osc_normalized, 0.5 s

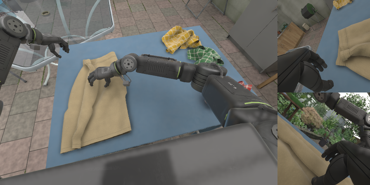R 475 107 841, 4 42 -91, 9 90 42, 50, tips 13 8 105, 17 71 106, 4 71 105, -10 71 102, -23 73 92. L 655 257 902, 0 -1 -100, -70 71 0, 30, tips 12 -18 105, 17 -61 105, 3 -61 106, -10 -61 102, -23 -63 92. Base. Head -12 60. Camera 120 -13 1330, 48 -10 -87, -21 -98 0

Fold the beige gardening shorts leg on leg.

[-0.005, 0.141, -0.073, 0.000, 0.000, 0.000, -0.25, 0.000, 0.000, 0.000, 0.000, 0.000, 0.000, 0.000, 0.000, 0.000, 0.000, 0.000, 0.000, 0.000, 0.000, 0.000, 0.000, 0.000, 0.000, 0.000, 0.000, 0.000, 0.25, 0.000, 0.000, 0.000, 0.000, 0.000, 0.000, 0.000, 0.000, 0.000, 0.000, 0.000, 0.000, 0.000, 0.000, 0.000, 0.000, 0.000, 0.000, 0.000, 0.000]
